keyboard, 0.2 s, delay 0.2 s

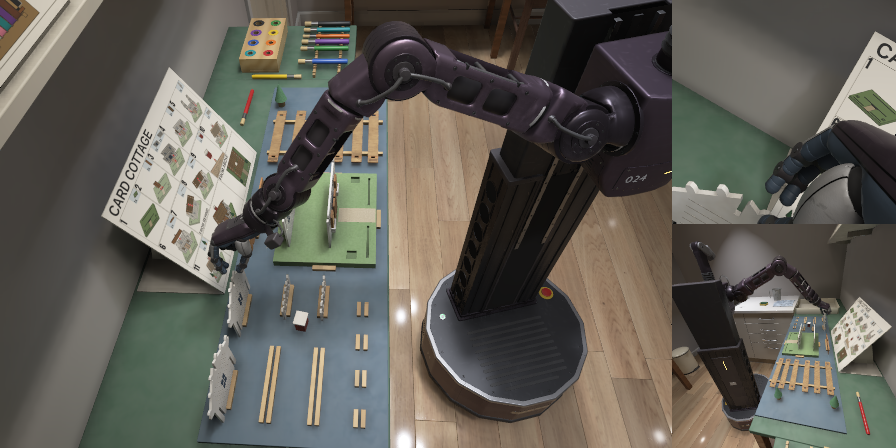R -225 732 461, -13 96 -25, -99 -11 9, 15, tips 12 26 104, 20 53 105, 5 53 105, -8 34 55, -18 32 50. Base. Camera 877, -4 80 60, 100 5 0

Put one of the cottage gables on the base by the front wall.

> f18 s1 l1
